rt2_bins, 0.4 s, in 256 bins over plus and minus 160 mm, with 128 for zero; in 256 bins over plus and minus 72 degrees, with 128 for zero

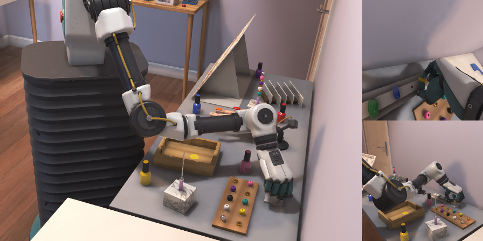R 430 -571 16, 0 -2 -100, 13 -99 2, 3, tips 18 33 105, 19 59 107, 7 44 71, -10 40 63, -21 39 57. Camera -131 -1349 761, 28 82 -50, 96 -28 7

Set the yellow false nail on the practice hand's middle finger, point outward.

0 129 129 139 128 128 129 254 128 129 128 128 127 128 128 128 124 128 128 126 128 129 126
